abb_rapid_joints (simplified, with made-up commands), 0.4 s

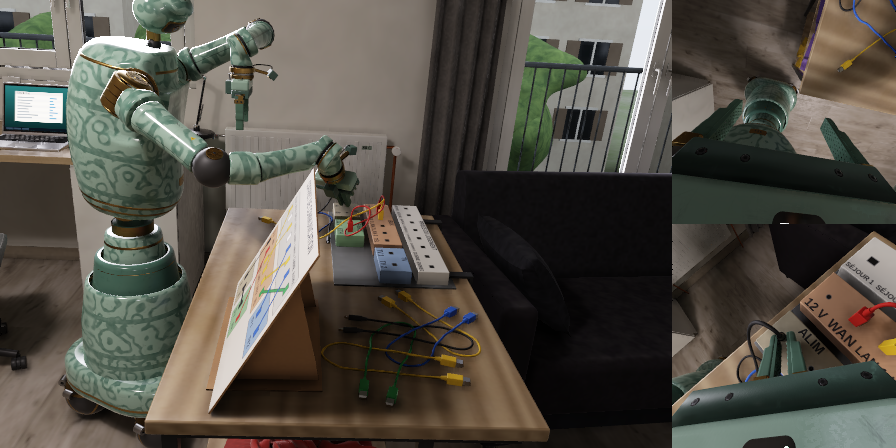R joints 69 37 -58 77 103 -73 -13, 644 -168 54, 31 54 -78, 87 -50 0, 10. L joints 126 5 -91 106 -97 102 -112, 345 -50 240, 0 0 -100, 0 -100 0, 110. Torso joints 269. Base. Camera 539 -1718 582, 5 93 -36, 100 -3 6
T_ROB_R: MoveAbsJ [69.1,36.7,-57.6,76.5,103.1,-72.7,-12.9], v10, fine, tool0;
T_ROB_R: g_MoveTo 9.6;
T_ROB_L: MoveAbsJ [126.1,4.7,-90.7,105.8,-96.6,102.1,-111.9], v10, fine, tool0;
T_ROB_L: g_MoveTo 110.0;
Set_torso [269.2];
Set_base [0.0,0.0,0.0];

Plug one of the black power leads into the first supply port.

T_ROB_R: MoveAbsJ [68.7,36.0,-57.9,75.3,102.7,-72.6,-13.6], v20, fine, tool0;
T_ROB_R: g_MoveTo 0.3;
T_ROB_L: MoveAbsJ [126.2,4.7,-90.7,105.6,-96.6,102.2,-112.2], v10, fine, tool0;
